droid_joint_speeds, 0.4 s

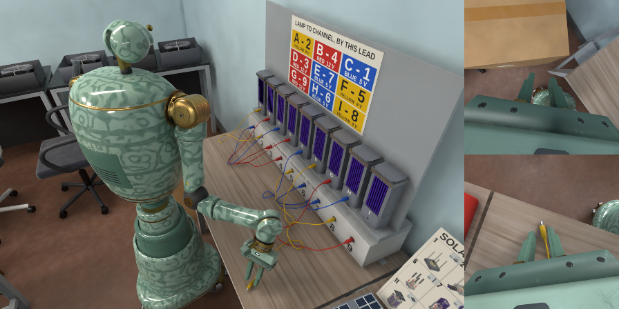R joints -11 0 94 98 31 -127 136, -154 -548 36, -50 7 -86, 14 99 0, 24. L joints -1 11 3 137 64 -138 59, 365 275 156, 38 0 -93, 0 -100 0, 28. Torso joints 364. Base. Camera -613 -773 981, 67 39 -63, 46 -89 -6

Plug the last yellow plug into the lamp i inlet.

[-0.04, 0.00, -0.04, -0.13, -0.05, 0.16, -0.01, 0.78, 0.00, 0.00, 0.00, 0.00, 0.00, 0.00, 0.00, 0.75, 0.000, 0.000, 0.000, 0.000]
